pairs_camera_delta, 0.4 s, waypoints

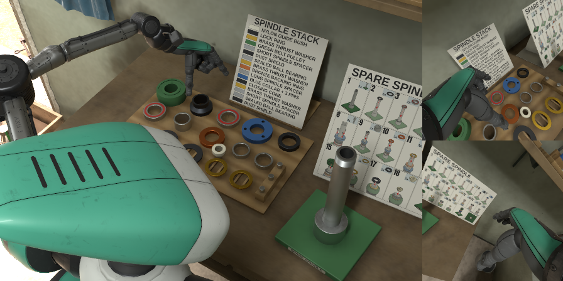R 461 86 761, 6 66 75, 59 -63 50, 96, tips 15 -12 123, 21 106 124, 4 106 125, -13 107 122, -28 104 102. L -9 -151 1274, 26 82 51, -80 48 -37, 72, tips 15 12 123, 16 -104 124, 6 -45 82, -11 -41 79, -22 -39 81. Base. Camera 1050, -5 -67 -74

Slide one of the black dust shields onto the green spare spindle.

R: position x=+0 y=+0 z=+0 | L: position x=-5 y=+2 z=+3 grip=-5 thumb thumb_x=+0 thumb_y=-5 thumb_z=+1 index index_x=+0 index_y=+4 index_z=+1 middle middle_x=+0 middle_y=+2 middle_z=-8 ring ring_x=+1 ring_y=+1 ring_z=-12 little little_x=+0 little_y=+0 little_z=-22 | base forward=+0 left=+0 turn_left=+0.0
